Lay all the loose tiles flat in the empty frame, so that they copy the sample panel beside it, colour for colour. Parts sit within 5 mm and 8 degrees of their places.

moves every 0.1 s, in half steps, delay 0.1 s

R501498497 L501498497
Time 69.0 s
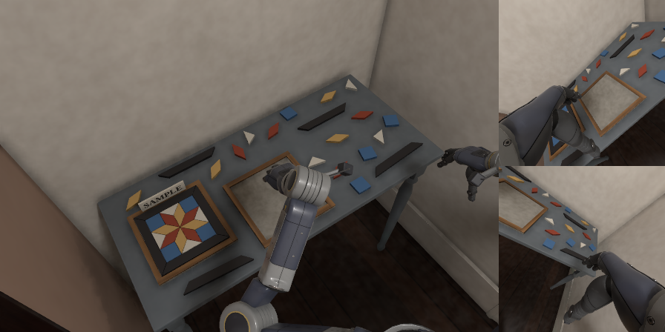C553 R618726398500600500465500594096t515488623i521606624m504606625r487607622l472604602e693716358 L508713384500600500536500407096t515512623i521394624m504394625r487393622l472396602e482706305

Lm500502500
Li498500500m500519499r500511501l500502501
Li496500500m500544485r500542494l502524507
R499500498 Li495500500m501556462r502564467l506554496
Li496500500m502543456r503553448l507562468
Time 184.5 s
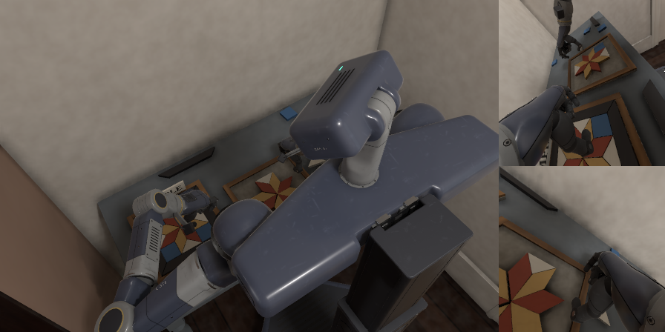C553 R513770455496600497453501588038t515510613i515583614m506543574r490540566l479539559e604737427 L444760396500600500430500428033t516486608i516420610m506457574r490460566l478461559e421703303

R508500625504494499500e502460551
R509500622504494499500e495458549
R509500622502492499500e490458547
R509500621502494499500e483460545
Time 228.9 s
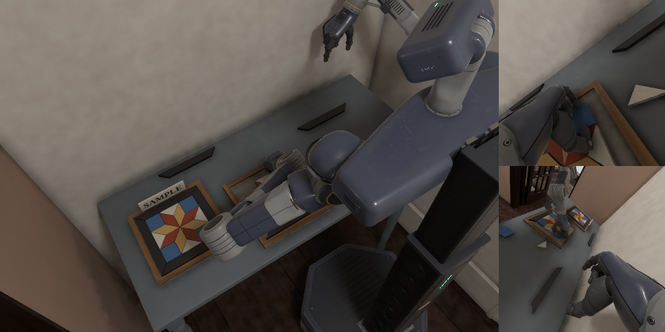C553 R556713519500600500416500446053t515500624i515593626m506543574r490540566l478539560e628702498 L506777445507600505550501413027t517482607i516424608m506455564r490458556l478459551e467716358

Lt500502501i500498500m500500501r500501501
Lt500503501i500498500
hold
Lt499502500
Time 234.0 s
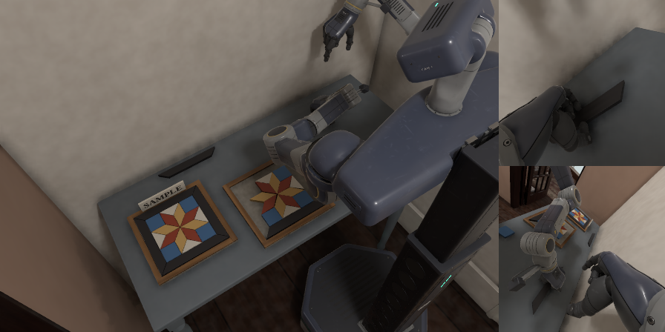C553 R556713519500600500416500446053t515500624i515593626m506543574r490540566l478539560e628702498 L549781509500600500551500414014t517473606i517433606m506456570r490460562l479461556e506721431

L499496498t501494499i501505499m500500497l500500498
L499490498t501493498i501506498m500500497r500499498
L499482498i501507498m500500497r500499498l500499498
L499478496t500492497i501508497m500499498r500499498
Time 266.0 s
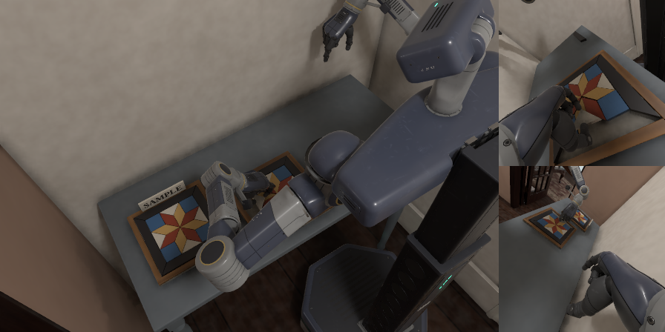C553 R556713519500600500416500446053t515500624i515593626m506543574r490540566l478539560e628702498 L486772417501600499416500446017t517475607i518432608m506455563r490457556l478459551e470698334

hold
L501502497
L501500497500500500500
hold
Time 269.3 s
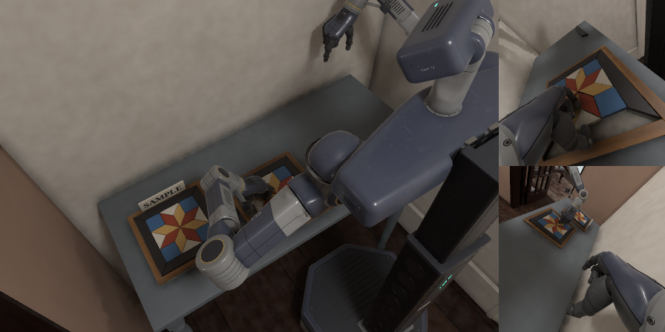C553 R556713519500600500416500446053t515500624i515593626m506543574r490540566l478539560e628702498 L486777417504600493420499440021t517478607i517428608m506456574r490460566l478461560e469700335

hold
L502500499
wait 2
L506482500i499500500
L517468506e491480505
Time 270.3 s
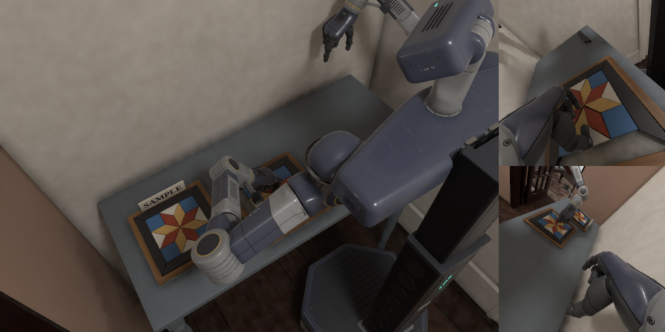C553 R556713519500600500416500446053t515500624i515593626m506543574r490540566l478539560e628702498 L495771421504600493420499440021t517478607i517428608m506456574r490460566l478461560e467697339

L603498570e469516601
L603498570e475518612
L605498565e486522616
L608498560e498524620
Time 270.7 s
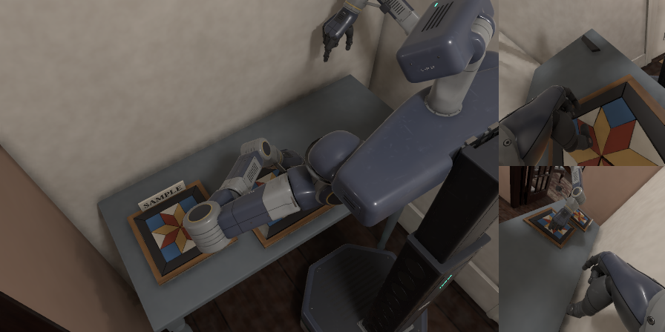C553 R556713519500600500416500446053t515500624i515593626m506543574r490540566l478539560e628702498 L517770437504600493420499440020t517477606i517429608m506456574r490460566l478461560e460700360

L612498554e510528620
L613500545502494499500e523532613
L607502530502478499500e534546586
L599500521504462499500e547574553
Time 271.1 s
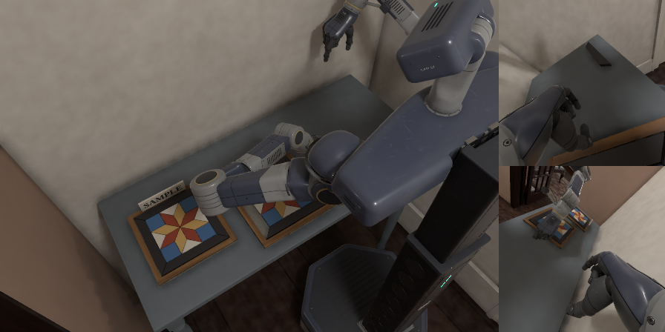C553 R556713519500600500416500446053t515500624i515593626m506543574r490540566l478539560e628702498 L541770449504600493421499439020t517477606i517429608m506456574r490460566l478461560e462705386

L592498513506450500500e567606526
L586498508507442502500e588622514
L580498509507436502500e607618513
L577498507507436502500e621604515
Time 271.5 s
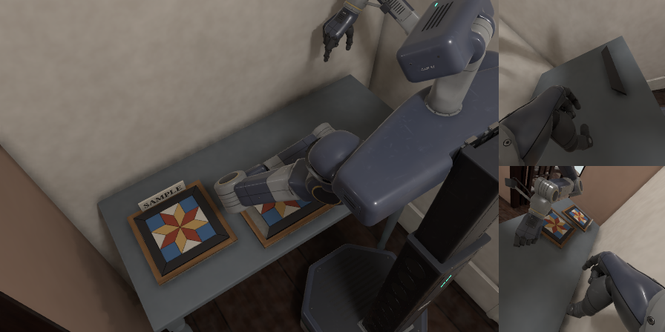C553 R556713519500600500416500446053t515500624i515593626m506543574r490540566l478539560e628702498 L562770452506600497445501416020t517477606i517429608m506456574r490460566l478461560e476726394

L568500505507440502500e621582517
L561500503505446502500e624568505
L554500501504452505500e622552501
L549504499502456506500e599526521
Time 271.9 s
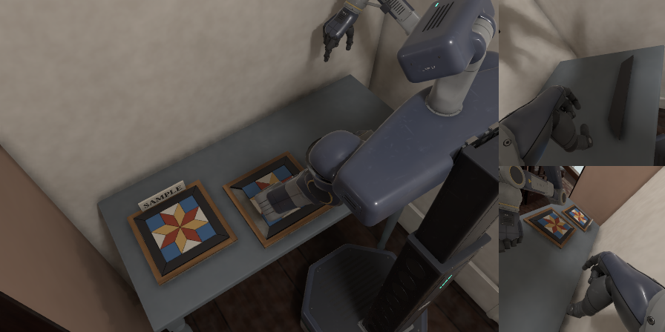C553 R556714519500600500416500446053t515500624i515593626m506543574r490540566l478539560e628702498 L578770455506600504486505401020t517477606i517429608m506456574r490460566l478461560e502745397

L547506500503458503500e577502546
L550502503503458503500
L558500506503456503500
L564502506503454503500
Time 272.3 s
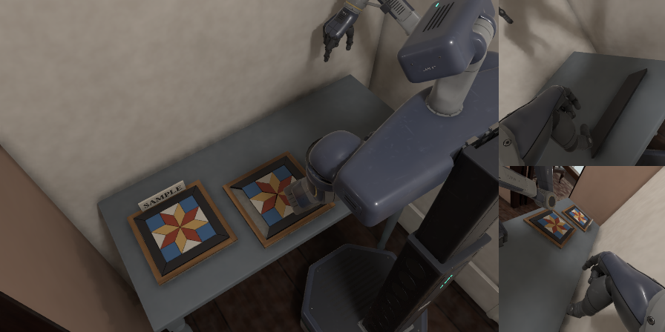C553 R556713519500600500416500446053t515500624i515593626m506543574r490540566l478539560e628702498 L588770455501600507519506402020t517477606i517429608m506456574r490460566l478461560e521747406

L564506506503456503500
L560510507501462504500
L545514507501472502500
L525516504502482499500
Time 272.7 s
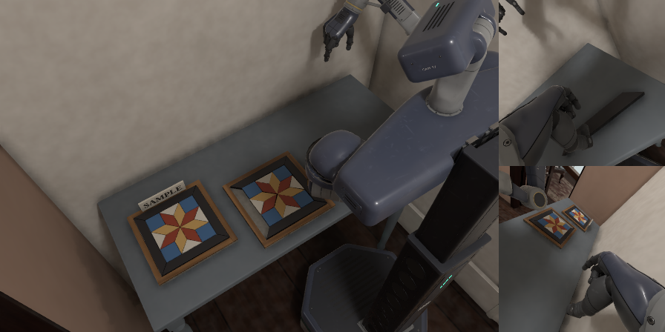C553 R556713519500600500416500446053t515500624i515593626m506543574r490540566l478539560e628702498 L602772458495600508549509413020t517477606i517429608m506456574r490460566l478461560e542740417

L509512501502492499500
L502504499500498500500
hold
hold
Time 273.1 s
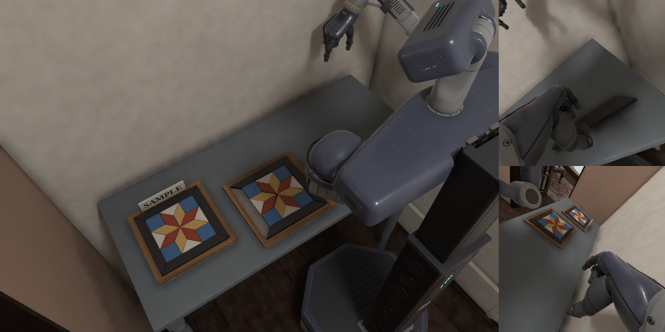C553 R556713519500600500416500446053t515500624i515593626m506543574r490540566l478539560e628702498 L605774459494600508557510418020t517477606i517429608m506456574r490460566l478461560e548738417

hold
hold
hold
L496498495
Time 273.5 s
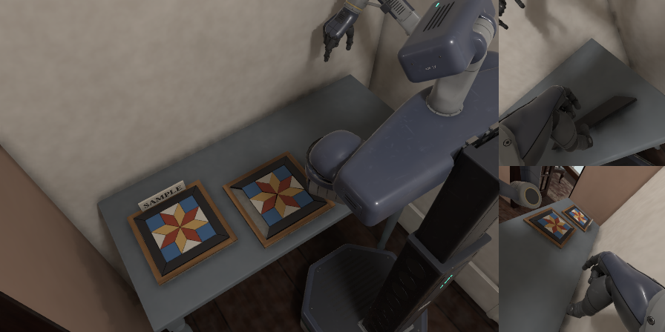C553 R556713519500600500416500446053t515500624i515593626m506543574r490540566l478539560e628702498 L605774459494600508556510418020t517477606i517429608m506456574r490460566l478461560e548738417

hold
hold
L499500498
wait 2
L499508498
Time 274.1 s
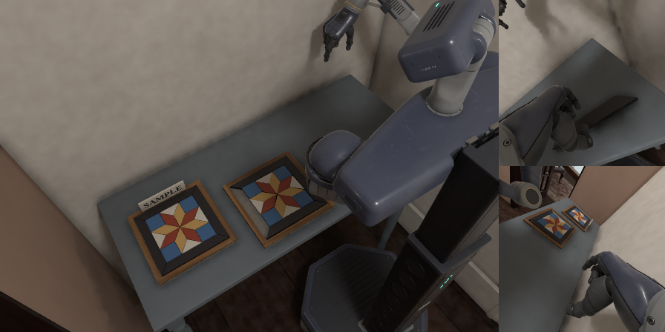C553 R556713519500600500416500446053t515500624i515593626m506543574r490540566l478539560e628702498 L605774459494600508556510418020t517477606i517429608m506456574r490460566l478461560e548739417

L499520498
L499526498
L499524498
L499518498
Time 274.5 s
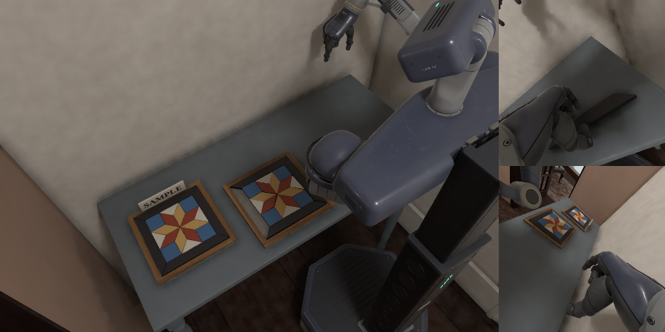C553 R556713519500600500416500446053t515500624i515593626m506543574r490540566l478539560e628702498 L605778459494600508556510418020t517477606i517429608m506456574r490460566l478461560e547739416

L499512498t500498501i500502500
L499508498t500499500i500502499
Lt500499500i500502500
L499500498t500499499i500502499
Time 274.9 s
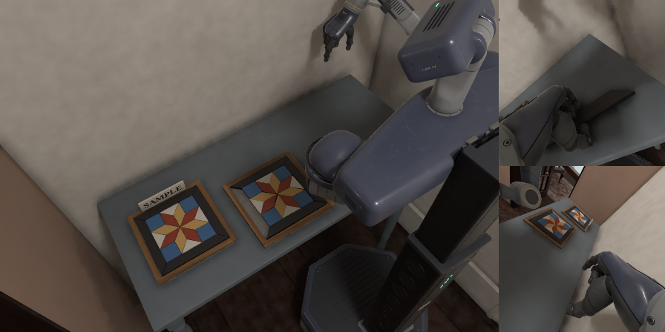C553 R556713519500600500416500446053t515500624i515593626m506543574r490540566l478539560e628702498 L605781459494600508556510418018t517476607i517430608m506456574r490460566l478461560e547740415

Lt500499500i500501500
Lt501496500i501505500
Lt501496500
Lt500499500i500505500
Lt500499499i500501499
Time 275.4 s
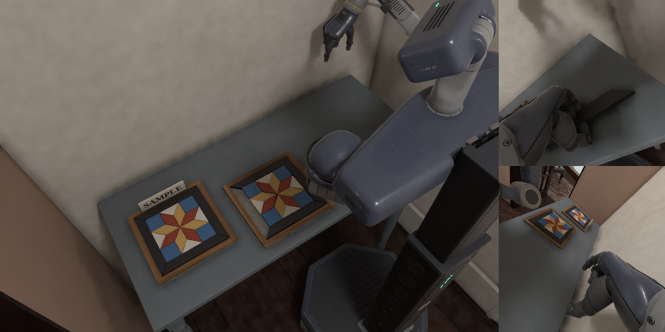C553 R556713519500600500416500446053t515500624i515593626m506543574r490540566l478539560e628702498 L605781459494600508556510418014t517475607i517434608m506456574r490460566l478461560e547740415

Lt500496498i500504498m500500498r500500498l501500498
Lt500492497i501506496m500500497r500500497
L499496496i501507497m500500497l501500497
L499492496t501492498i502508497m500500497r500500497
L499484498t501492497m500500497r500500497l501500497
L499478498m500500497e500492511
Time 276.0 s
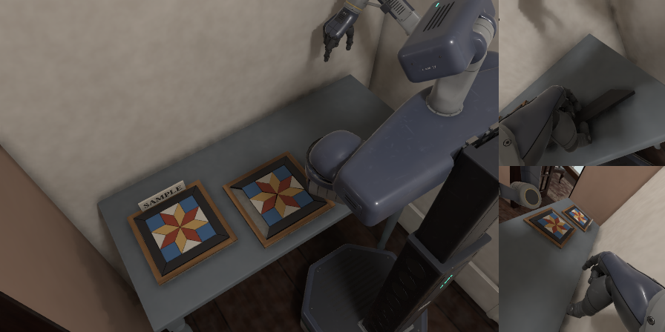C553 R556713519500600500416500446053t515500624i515593626m506543574r490540566l478539560e628702498 L605781459494600508556510418013t517474607i517434608m506456571r490460563l479461557e547740415

L499482498m500500497r500500497l500500498
Lm500500497l500500498
hold
Lm500500497r500499497l500499498
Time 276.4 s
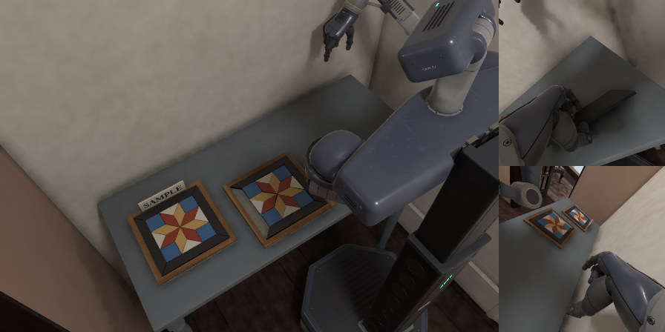C553 R556713519500600500416500446053t515500624i515593626m506543574r490540566l478539560e628702498 L605778459494600508556510418013t517474607i518434608m506456567r490460560l479461554e547739417

hold
L494484496
L485468495m500499498r500499499l500499499
L457462488
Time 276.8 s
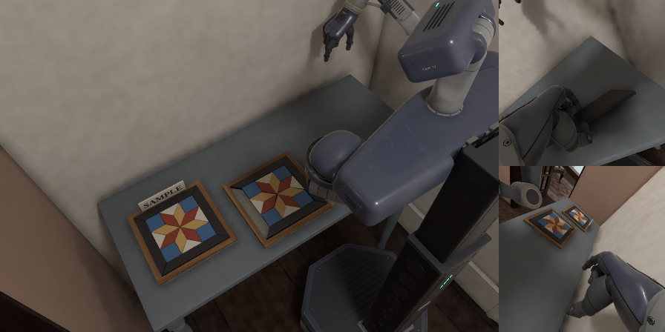C553 R556713519500600500416500446053t515500624i515593626m506543574r490540566l478539560e628702498 L604777459494600508556510418013t518473607i518434608m506456564r490459557l479460552e547739417

L424466479
L397478476r499499499l500499499
L383492479e406536443
L385498483e413534428
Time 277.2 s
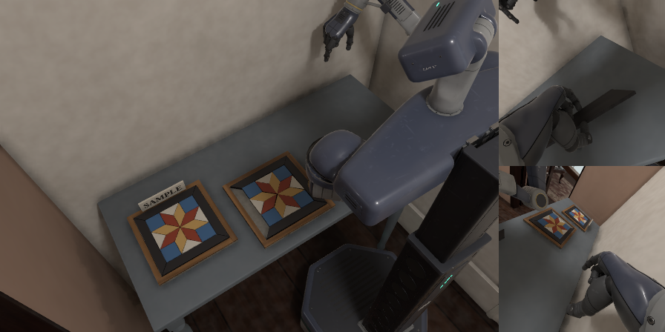C553 R556713519500600500416500446053t515500624i515593626m506543574r490540566l478539560e628702498 L590770456495600508556509418014t518473607i518434608m506455562r490458557l478459551e535744412

L394500484e435536405
L412500486e459530400
L438498489e480518422
L457498493e494512443
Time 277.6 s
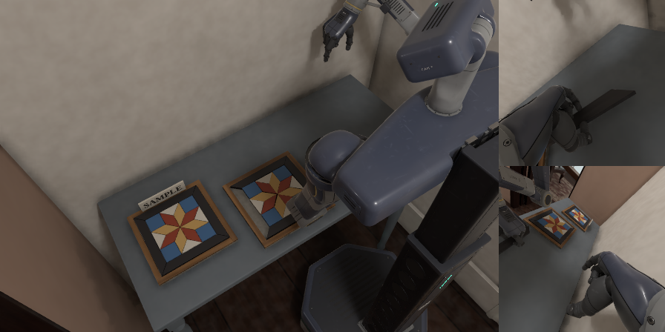C553 R556713519500600500416500446053t515500624i515593626m506543574r490540566l478539560e628702498 L567770452495600508556509418014t518473607i518434608m506455562r490458556l478458551e520751393

L464500494e502512444
L464500494e507510440
L466498494e506506447
L466496494502500499500e485500471
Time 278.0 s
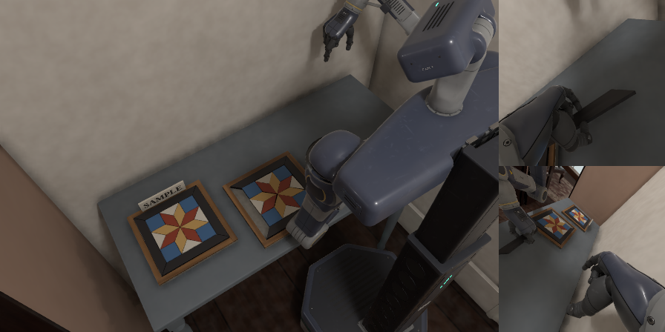C553 R556714519500600500416500446053t515500624i515593626m506543574r490540566l478539560e628702498 L558770451495600508556509418014t518473607i518434608m506455562r490458556l478458551e520754379

L452496490
L425500483
L409502474
L399500463498504501500e353424484
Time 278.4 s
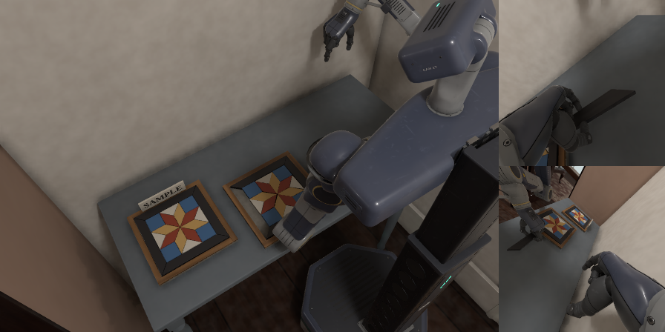C553 R556713519500600500416500446053t515500624i515593626m506543574r490540566l478539560e628702498 L547770450495599509556510418014t518473607i518434608m506455562r490458556l478458551e506750378

L394498456500512500500e351398455
L405498452500528500500
L423500454498542501500
L435500456498550501500
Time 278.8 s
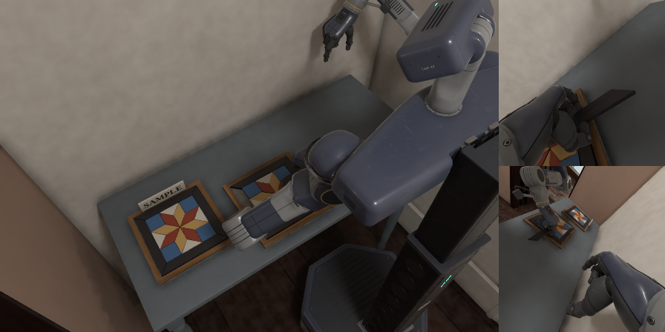C553 R556714519500600500416500446053t515500624i515593626m506543574r490540566l478539560e628702498 L525770441496599510547511412014t518473607i518434608m506455562r490458556l478458551e474729369

L440498458500554500500
L444496459500556500500
L444496459501560502500
L442498460503562501500
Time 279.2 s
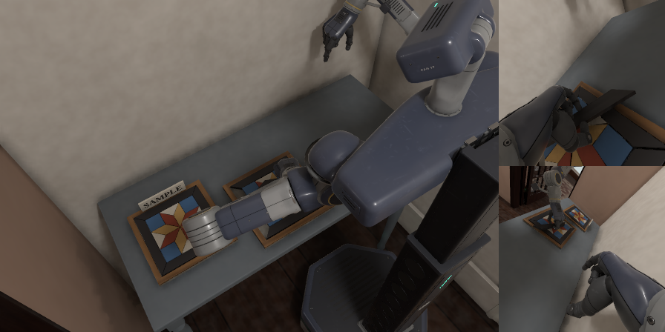C553 R556713519500600500416500446053t515500624i515593626m506543574r490540566l478539560e628702498 L512770432499600510509510401014t518473607i518434608m506455562r490458556l478458551e460692351

L442498460502562499500
L441498462500564500500
L439498463501564502500
L437498464500562500500e504476500
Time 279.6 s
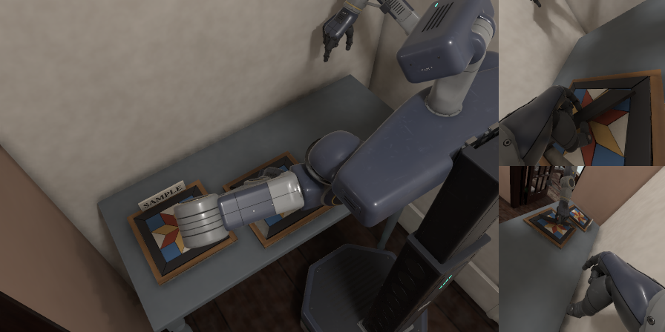C553 R556713519500600500416500446053t515500624i515593626m506543574r490540566l478539560e628702498 L499771422504600509464510407013t518473607i518434608m506455562r490458556l478458551e463668345

L437500464500560500500e500496504
L438504465500556500500e495514504
L445508472500546500500e494536500
L456514480500534500500e494544496
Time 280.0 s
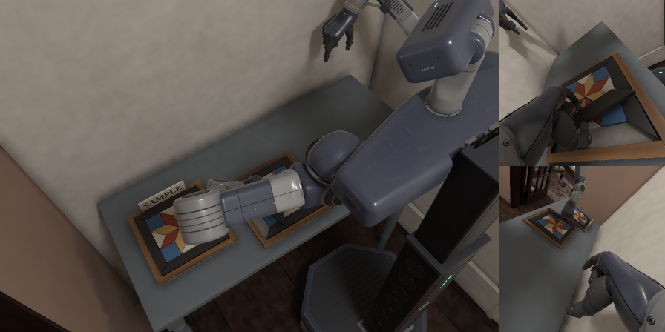C553 R556713519500600500416500446053t515500624i515593626m506543574r490540566l478539560e628702498 L485771414507600507427510432013t518473607i518434608m506455562r490458556l478458551e463666344

L474520488500522500500e492540507
L490516495500514500500e494528507
L497506499e497514503
Le499504503
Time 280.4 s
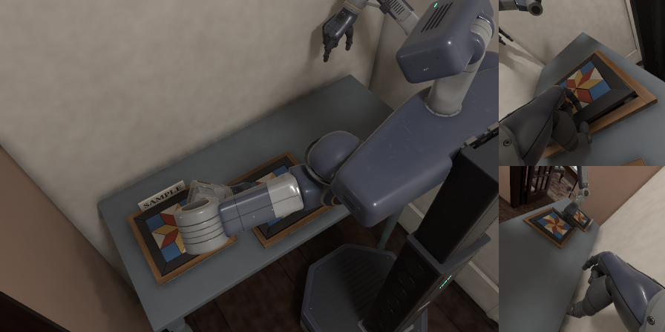C553 R556713519500600500416500446053t515500624i515593626m506543574r490540566l478539560e628702498 L478775411509599506416510447013t518473607i518434608m506455562r490458556l478458551e462674343

hold
L504498500
hold
hold
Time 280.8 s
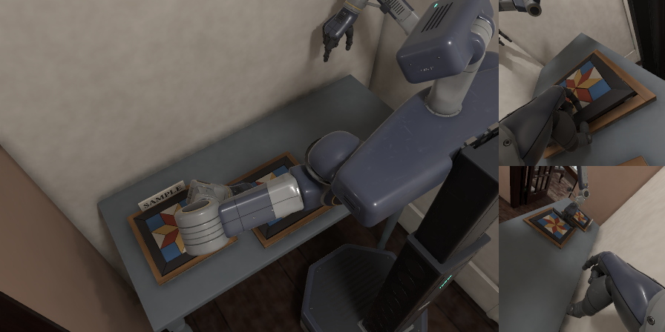C553 R556713519500600500416500446053t515500624i515593626m506543574r490540566l478539560e628702498 L478775411508600505415510448014t518473607i518434608m506455562r490458556l478458551e462674343

L502498499
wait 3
L504498500
hold
hold
L502496499
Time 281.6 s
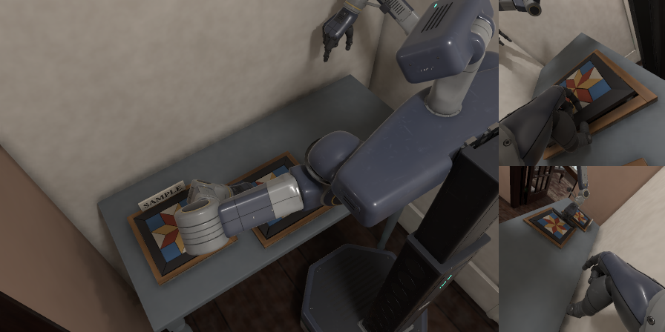C553 R556713519500600500416500446053t515500624i515593626m506543574r490540566l478539560e628702498 L479775411508600505415510447014t518473607i518434608m506455562r490458556l478458551e462674344

hold
L502498499
L502502499
L501504497500502500500e499510498
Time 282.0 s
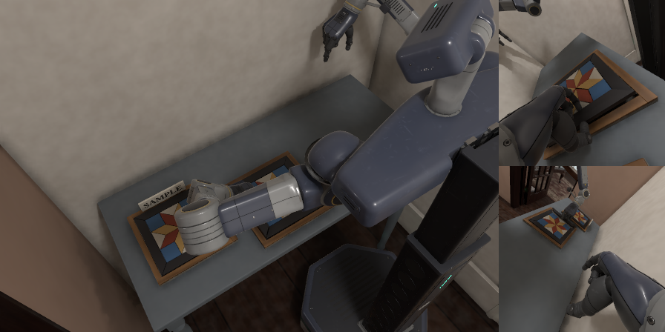C553 R556713519500600500416500446053t515500624i515593626m506543574r490540566l478539560e628702498 L479775411508599505416510447014t518473607i518434608m506455562r490458556l478458551e462674344

L502504499e500514496
L502504499e501518497
L504502500e500512500
L504498500e499504503
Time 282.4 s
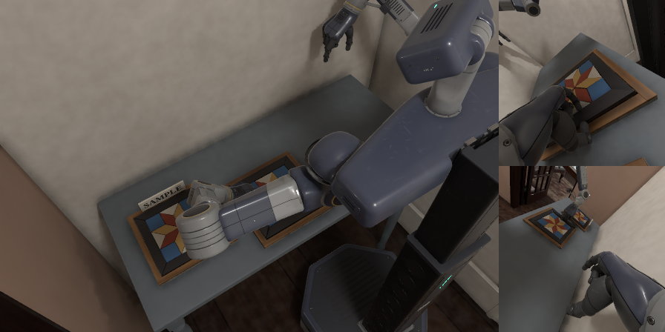C553 R556714519500600500416500446053t515500624i515593626m506543574r490540566l478539560e628702498 L479777411509599505415510448014t518473607i518434608m506455562r490458556l478458551e462677343

L504500500e498502505
L504504499e499506503
L502502499
L502502499t501494497i500507497r500499500
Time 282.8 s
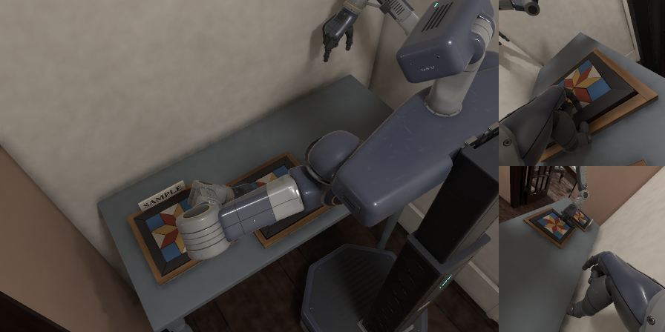C553 R556714519500600500416500446053t515500624i515593626m506543574r490540566l478539560e628702498 L479777411509599505415510448014t518473607i518434608m506455562r490458556l478458551e462678343

Lt500498499i500503499
Lt500501500i500499500r500501500
Lt500502500i501498500r500501500
Lt499503500i500497500
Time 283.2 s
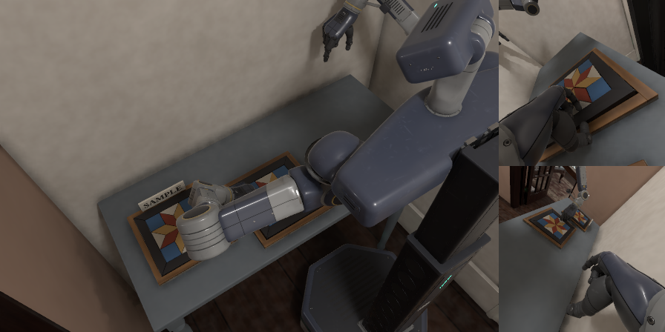C553 R556713519500600500416500446053t515500624i515593626m506543574r490540566l478539560e628702498 L479778411509599505415510448014t518474607i518434608m506455562r490458556l478458551e462678343

Li500497500m500501503r500501502l500501501
Lt500501500i499498500m500501507r500501506l501503503
Lm500502507l501502505
Lm500500506
